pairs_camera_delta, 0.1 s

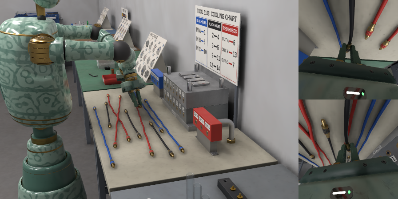R -56 22 1841, 27 96 -6, 86 -21 47, 14. L -119 -65 2119, 7 73 68, -100 2 8, 14. Base. Camera 656, -4 -95 -32

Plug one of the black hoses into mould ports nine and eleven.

R: position x=+18 y=+1 z=-23 rotation rx=-0.5 ry=-8.7 rz=-3.4 grip=-14 | L: position x=+16 y=+1 z=-22 rotation rx=+0.6 ry=+9.3 rz=+2.5 grip=-14 | base forward=+0 left=+0 turn_left=+0.0
